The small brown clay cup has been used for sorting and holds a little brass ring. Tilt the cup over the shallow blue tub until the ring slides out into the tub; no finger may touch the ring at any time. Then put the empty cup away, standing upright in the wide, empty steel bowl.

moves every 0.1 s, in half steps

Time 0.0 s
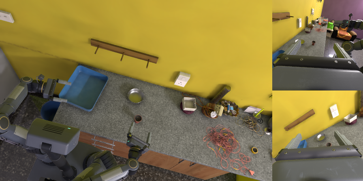C561 R551805354526519595586540468110e467783265 L444803403599515493495489401110e377763336

L500500500500500500478
L506504499
L516510499500500502500
L536522498501500504500
L557536500503500505500
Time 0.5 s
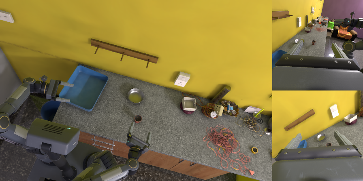C561 R551805354526519595586540468110e466783265 L449807403598517493495489401090e377763337

R502500500 L573548498504502507500
L585556498502502510500
L589560497502500510500
L593562496505500511500
L591562496505500511500
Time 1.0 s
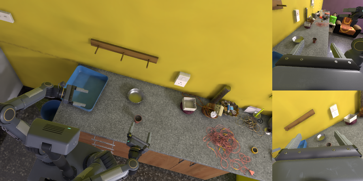C561 R551805354526519595586540468110e466783265 L471821402596525493494492400088e380763350

L594564498505500511500
L592562498504500509500
L594564498502502510500
L589562497503502512500
L589562497505500511500
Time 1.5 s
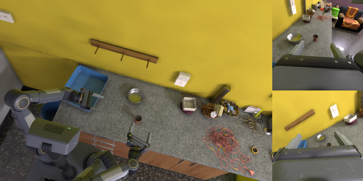C561 R551805354526519595586540468110e466783265 L495838402593535492493494400088e392766369

L591562496505500511500
L590562499504500509500
L592562498504502509500
L592564498505502511500
L589562497505502511500
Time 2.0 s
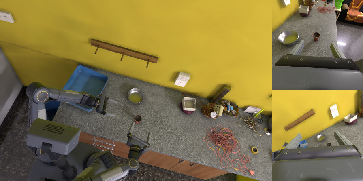C561 R551805354526520595586540468110e466783265 L516853401590543492492496400088e411773384

L587562497505500511500
L587562497504500509500
L589562495504502509500e594544516
L579556497504502509500
L567548498504500509500
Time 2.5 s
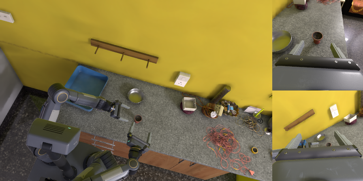C561 R552805354526520595586540468110e466783265 L540870400585552491490499400088e434784390

L547534500503500505500
L530520498503500503500
L514510499
L504502499
L498498502500500500500
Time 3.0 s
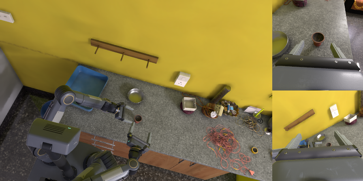C561 R552805354526519595586540468110e467783265 L546875400584554492491500400088e442789390

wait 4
L498498498
hold
L498498498
L498498498
hold
L498498498
hold
L504504499
L514510497
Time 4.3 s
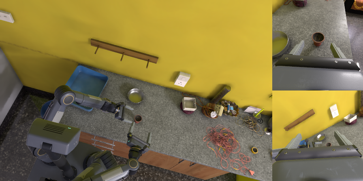C561 R551805354526519595586540468110e467783265 L546875400584554492491500400088e442789390

L527522494
L537530492
L541534493
L541532491
L535526492
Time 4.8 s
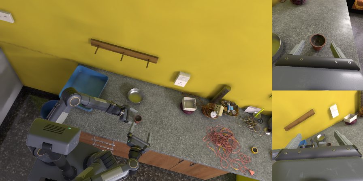C561 R552805354526520595586540468110e466783265 L554882399583555492490500400088e450797391

L525518494500500500495
L516512499
L510508498
L504502499500500500495
hold
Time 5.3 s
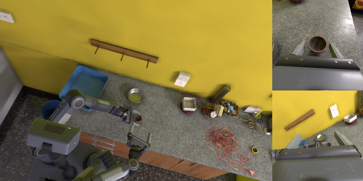C561 R552805354526519595586540468110e467783265 L560886398583555492490500400078e455801391

L498498498500500500495
hold
L500498498500500498495
hold
L498500500500500500495
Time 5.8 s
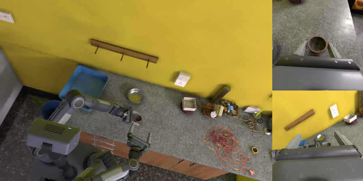C561 R552805354526519595586540468110e467783265 L560886397584554492490500400068e454801391

hold
L498498498500500500495
hold
L498498498500500500495
hold
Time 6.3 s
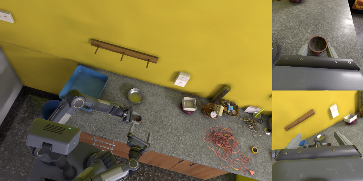C561 R552805354526519595586540468110e467783265 L560886398583555492490500400054e454801391

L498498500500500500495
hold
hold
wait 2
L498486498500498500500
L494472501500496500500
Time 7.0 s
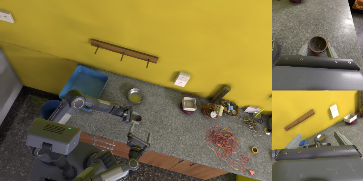C561 R552805354526519595586540468110e467783265 L560886398583555492491500400054e454801391

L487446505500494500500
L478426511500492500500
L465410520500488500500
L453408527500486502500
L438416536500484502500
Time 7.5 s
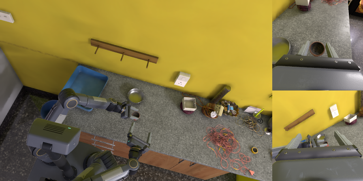C561 R552805354526519595586540468110e467783265 L553867402583555499499500400055e446786384

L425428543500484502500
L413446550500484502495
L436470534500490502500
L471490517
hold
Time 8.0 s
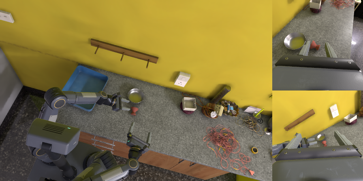C561 R551805354526519595586540468110e467783265 L538856411582556508510500400049e434775379

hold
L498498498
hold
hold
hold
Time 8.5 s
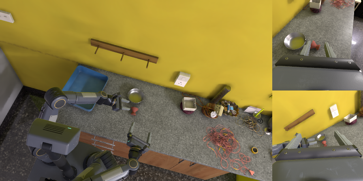C561 R551805354526519595586540468110e467783265 L538856411582556508510500400044e434775379

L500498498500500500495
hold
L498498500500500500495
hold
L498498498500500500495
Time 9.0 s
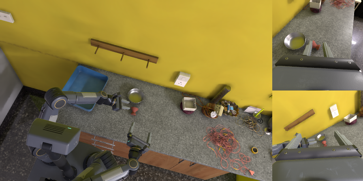C561 R551805354526519595586540468110e467783265 L538856411582556508510500400034e434775378

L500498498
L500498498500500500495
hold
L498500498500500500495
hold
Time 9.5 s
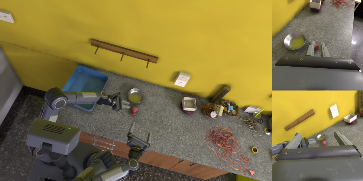C561 R551805354526519595586540468110e467783265 L538856411582557508510500400019e434775378

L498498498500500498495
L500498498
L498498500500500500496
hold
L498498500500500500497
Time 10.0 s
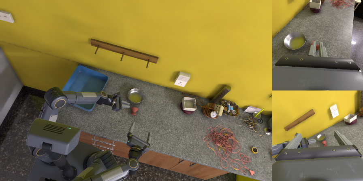C561 R551805354526519595586540468110e467783265 L538856411582556508510500400010e434775378

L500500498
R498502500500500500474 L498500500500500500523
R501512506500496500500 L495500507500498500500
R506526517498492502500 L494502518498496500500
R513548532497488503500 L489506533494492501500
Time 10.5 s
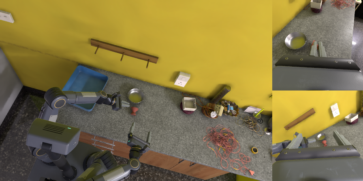C561 R552807356523520595587541471097e471781263 L537856413582556509511499401012e434775379

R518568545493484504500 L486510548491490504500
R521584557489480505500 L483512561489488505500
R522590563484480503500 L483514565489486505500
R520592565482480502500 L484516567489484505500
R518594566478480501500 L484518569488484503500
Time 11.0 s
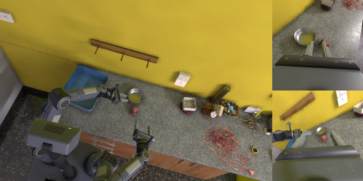C561 R557826369508529595589541480084e505769269 L534859426579560512521491403028e438778380

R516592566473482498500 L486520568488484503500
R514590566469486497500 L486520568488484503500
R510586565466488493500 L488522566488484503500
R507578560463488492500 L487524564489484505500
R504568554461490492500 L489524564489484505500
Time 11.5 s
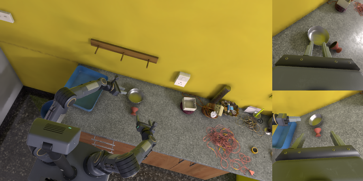C561 R562851388495556583593532483084e528763297 L531866445575564516536481409028e444786385

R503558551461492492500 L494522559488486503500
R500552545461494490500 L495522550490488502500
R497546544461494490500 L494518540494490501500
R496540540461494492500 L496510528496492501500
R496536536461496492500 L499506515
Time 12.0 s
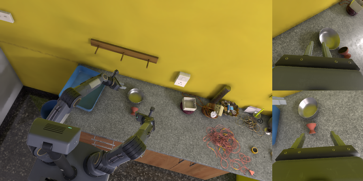C561 R562865400495581558596519481084e535764317 L530871458572567518545475415028e449794390

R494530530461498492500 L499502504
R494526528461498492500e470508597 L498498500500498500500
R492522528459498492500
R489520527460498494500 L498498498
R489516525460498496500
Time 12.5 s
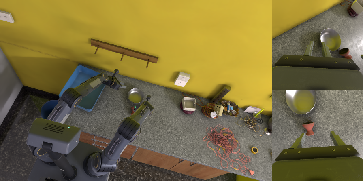C561 R560872408500596526598506479084e527766341 L530871459571567519547474415028e450795390

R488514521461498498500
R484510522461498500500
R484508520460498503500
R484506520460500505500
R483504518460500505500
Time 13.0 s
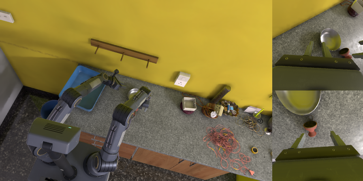C561 R557875414499600491598499480084e521777363 L530871459571567519547474415028e450795390

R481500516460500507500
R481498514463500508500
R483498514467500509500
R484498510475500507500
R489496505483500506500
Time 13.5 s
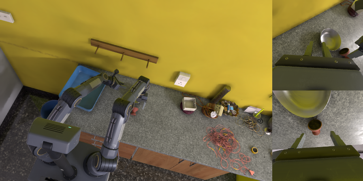C561 R554875418493593463598499480084e521792378 L530872459571567519547474415028e450795390

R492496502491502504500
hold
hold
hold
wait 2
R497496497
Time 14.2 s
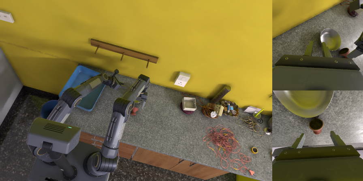C561 R553875419491590457598500479084e521795380 L530871459571567519547474415028e450795390

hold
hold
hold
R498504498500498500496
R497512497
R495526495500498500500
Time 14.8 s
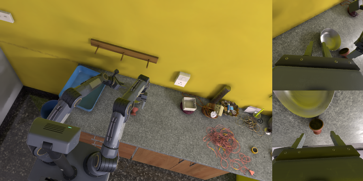C561 R552876419491590457598500480084e521795380 L530871459571567519546474415028e450795390

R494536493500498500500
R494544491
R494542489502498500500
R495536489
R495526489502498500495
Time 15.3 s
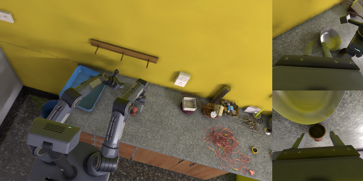C561 R551886417492590458598500481080e521797381 L530871459571567519547474415028e450795390

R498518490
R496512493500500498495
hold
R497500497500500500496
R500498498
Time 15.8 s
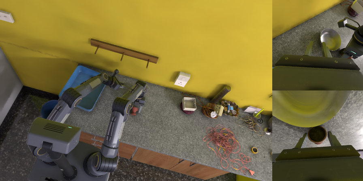C561 R551890416492590458598500482066e520798382 L530871459571567519547474415028e450795390

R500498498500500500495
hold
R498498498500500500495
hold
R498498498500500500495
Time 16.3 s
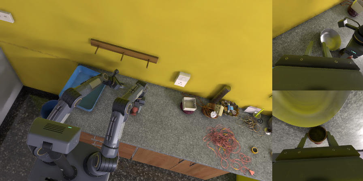C561 R551890416492590458598500482056e521798382 L530871459571567519547474415028e450795390

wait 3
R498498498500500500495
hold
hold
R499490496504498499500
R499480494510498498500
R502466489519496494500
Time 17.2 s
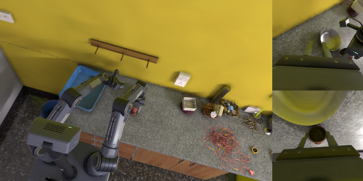C561 R551889415492591459598500483054e520795380 L530872459571567519547474415028e450795390

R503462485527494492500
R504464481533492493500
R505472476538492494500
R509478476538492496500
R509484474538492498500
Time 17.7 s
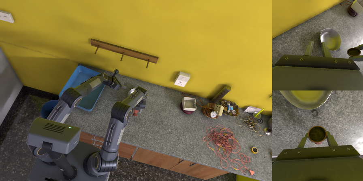C561 R553881411500599488599499489054e519777363 L530871458571567519546474415028e450795390

R509488474539490500500 L504502499
R508492470539490502500 L510506498
R507494466540492504500 L520516496
R508494461540492504500 L530524496
R509496457540490506500 L540532497
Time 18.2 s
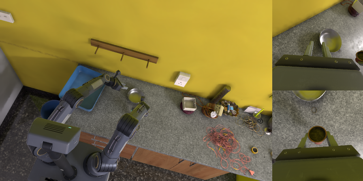C561 R555879403498597523600503497054e528767341 L534875458571567519546474415028e453798390

R509498457538490506500 L545534498
R509500455536492504500 L543536499
R507500456535492503500 L539534500
R506500454533492501500 L531528501
R508500453531492501500 L523522501
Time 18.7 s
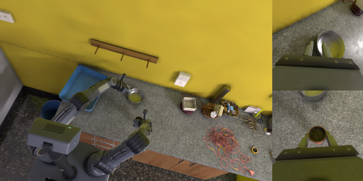C561 R558880392491585552600506506054e540766321 L545884458571568519546474415028e460810391

R510502453533492501500 L519518502
R511502448536492498500 L515516503
R511502446538492498500 L513516501500500498495
R512502450534494497500 L508510500
R510502461528496496500 L506506501
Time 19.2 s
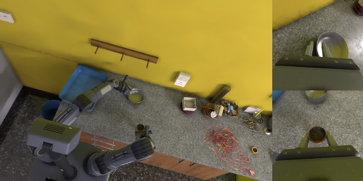C561 R561880379488566574599503514054e546769315 L550888459572567518546474415023e463817392

R506500472518498496500 L502502500500500500495
R502498483512498497500
L498498498500500500495
R497498497
L498498498502500500497
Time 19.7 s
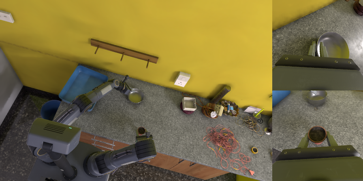C561 R562881375488559580599500515054e550771315 L550889459572567518546474415013e463818392

L498496498
L498496498500500500497
hold
L498498498
hold
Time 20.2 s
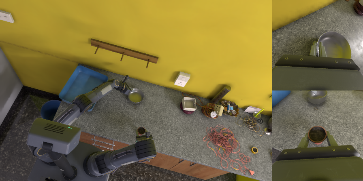C561 R562881375488559580599500515054e550771315 L550889459571567519546474415006e463818392

L497496497502500500497
L495496497504500501500
L495494495509500502500
L494494491513500503505
L493492485515500503500
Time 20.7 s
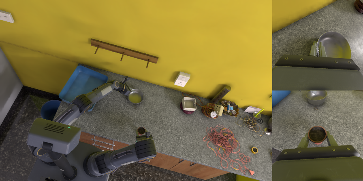C561 R562881375488559580599500515054e550771315 L550888458570567523547481414006e463815391

L491492479513500503500
L495496466e507472476
L501500459502500502500e507476476
L502500454
L501500457
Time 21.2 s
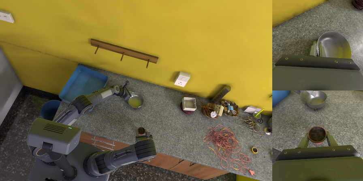C561 R562881375488559580599500515054e550771315 L550888449569567526547485413006e464807386

L501500457
L503500458
L502500463
L500500471
L500500482
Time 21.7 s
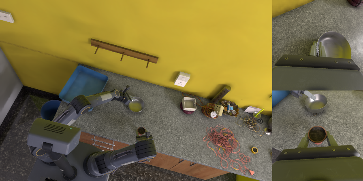C561 R562881375488559580599500515054e550771315 L551888441569567526547485413006e463802383

L499500488
hold
hold
hold
R499498494500502500500 L493498497
R498498490 L490498492
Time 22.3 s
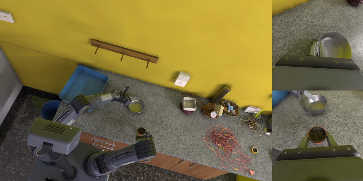C561 R562881375488559580599500514054e550771315 L550888439569567526547485413006e462801383

R498498482500504500500 L486498483
R498498474500504500500 L486498472
R501498465500506500500 L490498465
R500498461500508500500 L497498460
R499498459500508500500 L503500456
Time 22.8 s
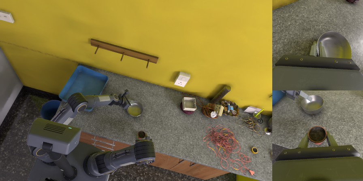C561 R562881367492559581600500509054e548770313 L549888432569567526547486413006e458797384

R498500462500506500500 L503500456
R499498466500506500500 L502500463
R498498474500506500500 L502500471
R500498482 L501498477
R499498488 L499498486
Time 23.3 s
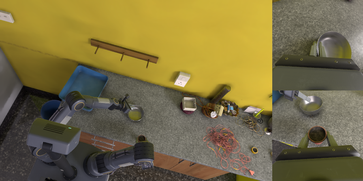C561 R563881361496559581600500505054e547770311 L550888424569567526547485413006e455796386

hold
hold
L500498498
hold
hold
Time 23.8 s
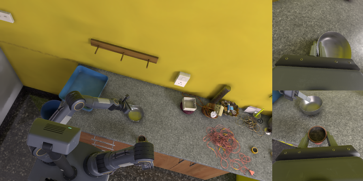C561 R563881360496559581600500505054e547770311 L550888423569567526547485413006e455796386

R492498493 L497498495
R486500485 L497498486
R477500470500502500500 L497500476
R468502458 L496500464
R460504449500502500500 L495500456
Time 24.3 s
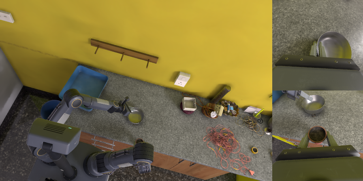C561 R558881354497559581600500504054e547769310 L550888418569567526547486413006e452796389

R457512446 L496500452
R461528451500502500500 L497500447
R465542463e565546490 L499500449
R478554482e578562493 L499500449
R487560499e580570499 L498500451
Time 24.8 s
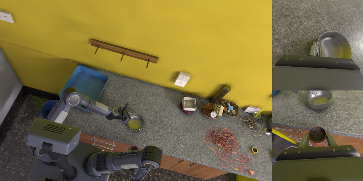C561 R550891345498559581600500503054e559778308 L550888405569567526547486413006e449798393

R495554507e564566504 L495498458
R497542507 L496498464
R499528504 L496498474
R498518502 L499500484
hold
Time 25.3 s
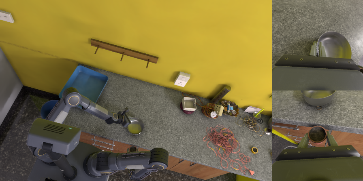C561 R550900346498559581600500503054e570790309 L549888398569567526547485413006e450797392

L497500497
hold
hold
L499498496
R498498500 L498498490
R500500502 L498498480
